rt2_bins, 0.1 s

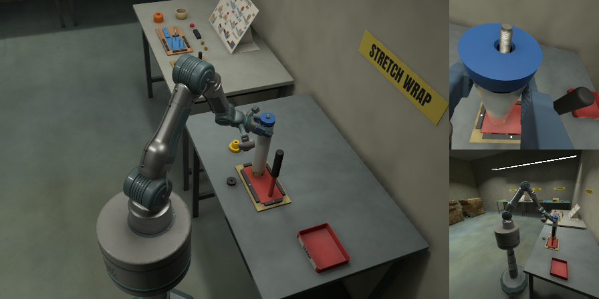R 660 56 328, 75 -35 -56, -43 -90 0, 67. Base. Camera -344 -797 1551, 46 52 -72, 79 -61 6

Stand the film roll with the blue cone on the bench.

0 127 128 142 128 128 128 80 128 128 128
